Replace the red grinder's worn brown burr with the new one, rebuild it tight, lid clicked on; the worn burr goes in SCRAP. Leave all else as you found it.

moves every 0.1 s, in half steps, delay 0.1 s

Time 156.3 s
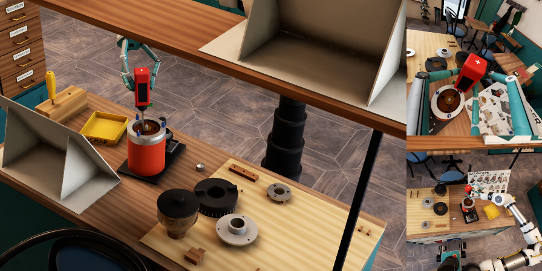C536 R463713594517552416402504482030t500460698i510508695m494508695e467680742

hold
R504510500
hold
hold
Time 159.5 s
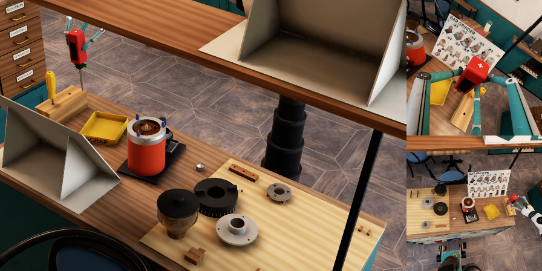C536 R401720670465554423410502542029t500464697i504513694m495512694e499677780

R434542594500520500500i477467481m525470481
R454544566502516501500
R475542540
R491530516
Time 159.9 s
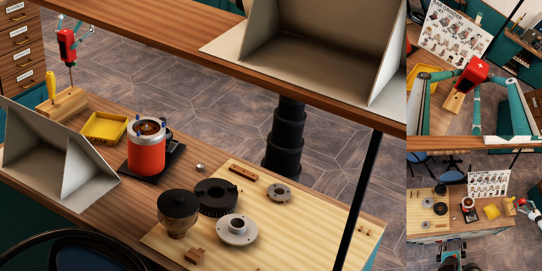C536 R392727682459554426413503550029t500464697i504513694m495512694e500679781

Ri478467482m524470482
R502504501
hold
Ri479466482
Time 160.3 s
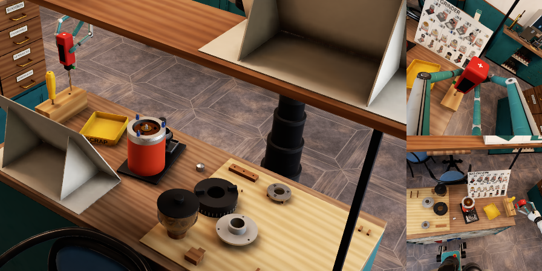C536 R391730684458554427414502551029t500464697i504513694m495512694e500681781

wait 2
Ri480466482m523470482
R503494497
R503494497498500499500
Ri481465483m522469483
hold
R504494500
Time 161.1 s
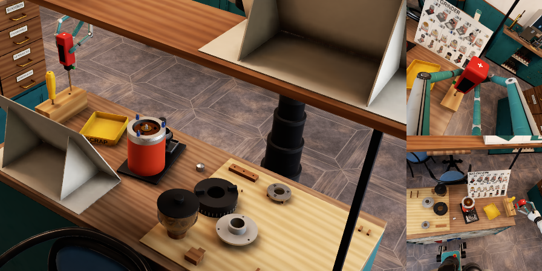C536 R391730683458554427414502551029t500464697i504512694m495512694e500681780

hold
hold
Ri482465483m521469483
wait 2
R501496498i483464484m520469484
R496498498
R493500497
R492502499
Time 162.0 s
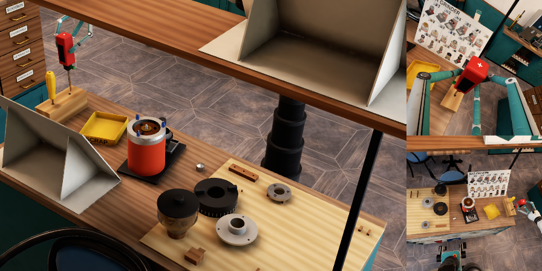C536 R390730683458554427414503551028t500463697i504512694m496511694e500681780

R494504498
R498506499t500549483i484464483m518469484
R503506499
R504506500
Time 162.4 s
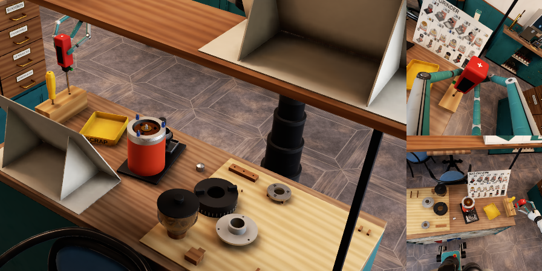C536 R389732683458554427414503551028t500463697i504512694m495511694e499682779

R504506500i485464484
R504508500
R504508500
R503508499
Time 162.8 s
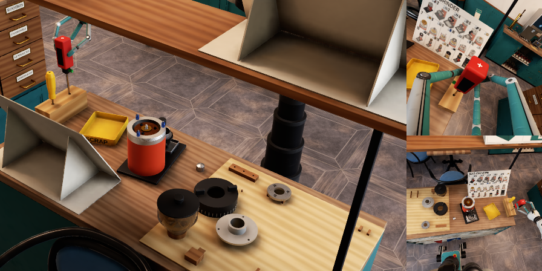C536 R389734683458554427414503551028t500463697i504512694m495511694e499682779

hold
Ri485464485m517468485
hold
hold
